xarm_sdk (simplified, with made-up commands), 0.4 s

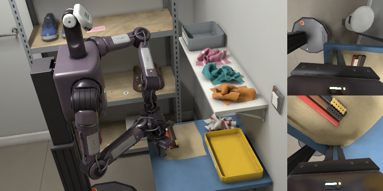R 359 -123 13, 1 0 -100, 68 -73 0, 13. L 346 90 13, 0 0 -100, 100 -3 0, 12. Base. Camera 240 -1318 1207, 4 82 -57, 99 -12 -9
right.set_servo_cartesian([358.6, -123.0, 13.1, 179.8, -0.6, 42.8])
right.set_gripper_position(101)
left.set_servo_cartesian([346.2, 89.5, 13.2, 179.9, 0.3, 88.5])
left.set_gripper_position(92)
base.move(0.0, 0.0, 0.0)

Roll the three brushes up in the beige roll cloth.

right.set_servo_cartesian([359.8, -124.2, 10.6, 180.0, -0.5, 42.8])
right.set_gripper_position(65)
left.set_servo_cartesian([349.2, 90.6, 10.7, 180.0, -0.1, 88.7])
left.set_gripper_position(81)
base.move(0.0, -0.1, 0.0)
